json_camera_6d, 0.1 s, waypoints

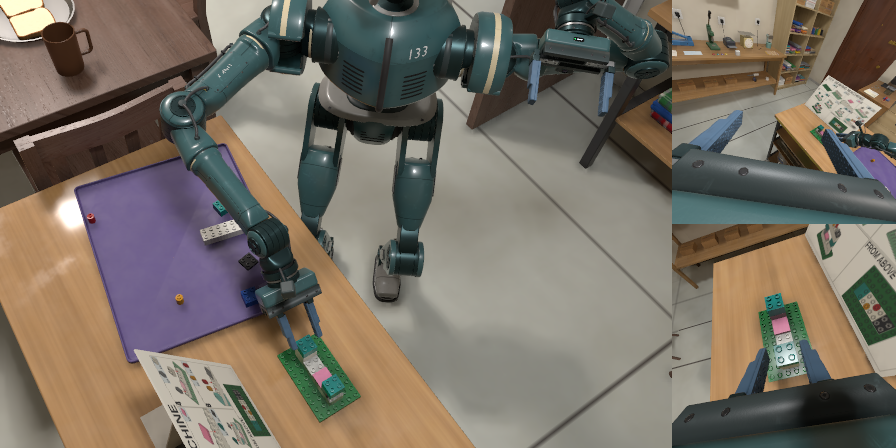R -60 215 1279, 31 91 28, -86 39 -33, 43. L 396 -208 1142, -18 96 -23, -98 -18 3, 110. Base. Camera 1264, 6 -56 -82
{"right": {"position": [-0.060, 0.215, 1.279], "rotation": [0.413, 0.142, -0.900, -0.858, 0.393, -0.331], "gripper": 0.043}, "left": {"position": [0.396, -0.208, 1.142], "rotation": [0.014, -0.232, -0.973, -0.984, -0.176, 0.028], "gripper": 0.110}, "base": [0.000, 0.000, 0.000]}

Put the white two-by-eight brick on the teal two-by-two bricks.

{"right": {"position": [-0.078, 0.193, 1.291], "rotation": [0.316, 0.184, -0.931, -0.924, 0.282, -0.258], "gripper": 0.043}, "left": {"position": [0.396, -0.208, 1.143], "rotation": [0.014, -0.232, -0.973, -0.984, -0.176, 0.028], "gripper": 0.110}, "base": [0.000, 0.000, 0.000]}
